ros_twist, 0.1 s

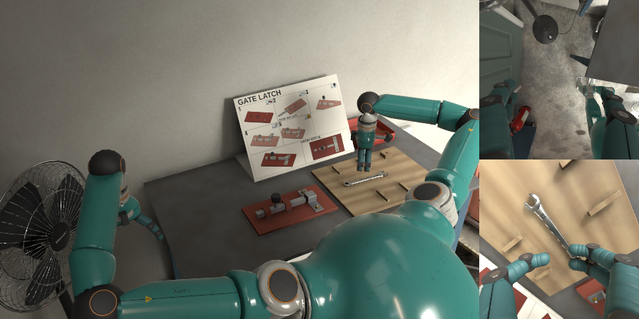R 463 -393 71, -1 0 -100, -73 68 1, 25, tips 0 -21 130, 12 21 131, -12 21 131. L 399 422 207, 0 0 -100, 0 -100 0, 126, tips 0 75 145, 12 -74 147, -12 -74 147. Base. Camera -406 544 942, 73 -40 -55, -51 -86 -7

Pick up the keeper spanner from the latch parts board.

right_twist: {linear: {x: -0.028, y: -0.085, z: -0.006}, angular: {x: 0.02, y: -0.06, z: 1.57}}
right_gripper: {position: 0.025}
right_thumb: {thumb_x: 0.000, thumb_y: 0.000, thumb_z: 0.000}
right_index: {index_x: 0.000, index_y: 0.000, index_z: 0.000}
right_middle: {middle_x: 0.000, middle_y: 0.000, middle_z: 0.000}
left_twist: {linear: {x: 0.000, y: 0.000, z: 0.000}, angular: {x: 0.00, y: 0.00, z: 0.00}}
left_gripper: {position: 0.126}
left_thumb: {thumb_x: 0.000, thumb_y: 0.000, thumb_z: 0.000}
left_index: {index_x: 0.000, index_y: 0.000, index_z: 0.000}
left_middle: {middle_x: 0.000, middle_y: 0.000, middle_z: 0.000}
cmd_vel: {linear: {x: 0.000, y: 0.000}, angular: {z: 0.00}}
